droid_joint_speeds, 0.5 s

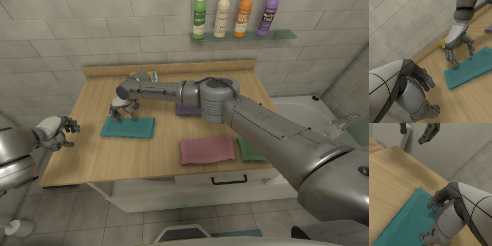R joints 75 1 -78 52 91 -43 -26, 654 237 928, 0 0 -100, 11 99 0, 55, tips 13 15 134, 25 86 136, 7 86 135, -11 87 132. L joints 1 80 -34 134 12 -52 75, 507 388 1014, 18 0 -98, -98 0 -18, 40, tips 14 -23 134, 25 -78 135, 7 -78 135, -11 -79 132. Torso joints 844. Base. Head -5 52. Camera 130 -2 1541, 61 -5 -79, -8 -100 0

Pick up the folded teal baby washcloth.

[0.01, 0.01, 0.00, 0.02, 0.00, -0.01, 0.02, 0.47, 0.000, 0.000, 0.000, 0.000, 0.000, 0.000, 0.000, 0.000, 0.000, 0.000, 0.000, 0.000, 0.00, 0.02, 0.01, 0.01, 0.01, 0.00, 0.01, 0.62, 0.000, 0.000, 0.000, 0.000, 0.000, 0.000, 0.000, 0.000, 0.000, 0.000, 0.000, 0.000, -0.040, 0.000, 0.000, 0.000, 0.00, 0.00]
